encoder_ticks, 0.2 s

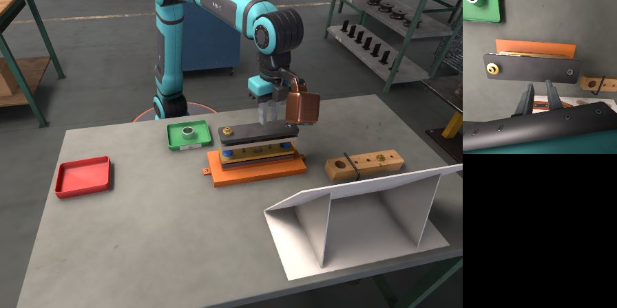R joints -37 12 80 0 88 4, 630 436 195, 0 0 -100, -55 83 0, 24. Camera 1274 381 668, -72 -5 -69, -8 100 1
1623,2179,2961,2050,3048,2092,24

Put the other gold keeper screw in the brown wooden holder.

1683,2140,3002,2050,3047,2191,24
